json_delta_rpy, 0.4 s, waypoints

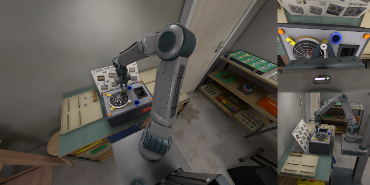R 495 13 1062, 0 1 -100, 12 -99 -1, 23. Base. Camera -7 118 1599, 58 -27 -77, -42 -91 0

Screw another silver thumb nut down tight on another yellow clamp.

{"arm": {"position": {"x": 0.2, "y": 0.3, "z": -10.2}, "rotation": {"roll": 0.0, "pitch": 0.0, "yaw": -0.1}, "grip": 0.15}, "base": {"forward": 0.1, "left": 0.0, "turn_left": 0.0}}
